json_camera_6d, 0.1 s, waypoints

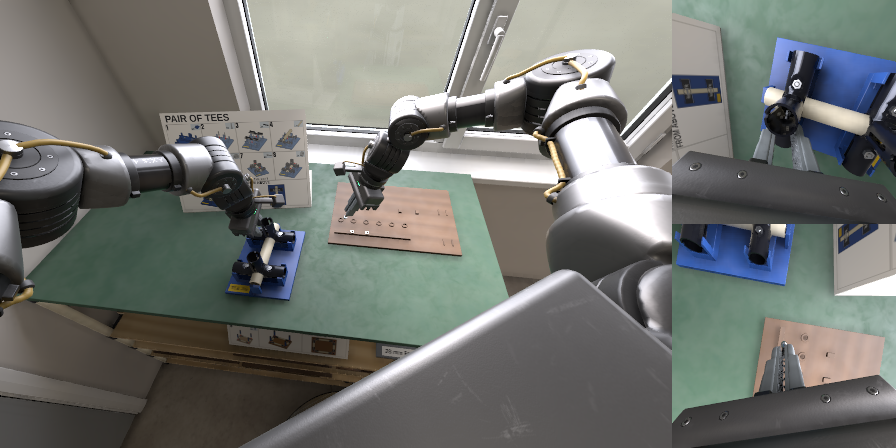R 39 -38 734, -36 56 75, -25 -83 50, 4. L -212 11 728, 3 41 91, -11 91 -41, 20. Base. Camera 655, 0 -63 -77
{"right": {"position": [0.039, -0.038, 0.734], "rotation": [-0.898, 0.009, -0.441, -0.253, -0.828, 0.500], "gripper": 0.004}, "left": {"position": [-0.212, 0.011, 0.728], "rotation": [0.993, 0.091, -0.073, -0.113, 0.906, -0.408], "gripper": 0.020}, "base": [0.000, 0.000, 0.000]}

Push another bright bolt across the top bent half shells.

{"right": {"position": [0.007, -0.028, 0.721], "rotation": [-0.840, -0.120, -0.529, -0.183, -0.855, 0.485], "gripper": 0.000}, "left": {"position": [-0.217, 0.005, 0.721], "rotation": [0.994, 0.087, -0.072, -0.109, 0.904, -0.412], "gripper": 0.020}, "base": [0.000, 0.000, 0.000]}
